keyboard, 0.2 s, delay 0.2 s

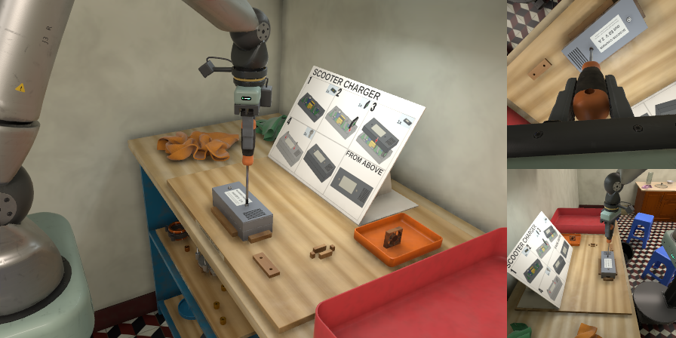R -8 362 849, -1 100 -1, 9 1 100, 32. Camera 1391, 0 45 89, 100 -1 0

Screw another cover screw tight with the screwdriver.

> a1 s1 e24 x10
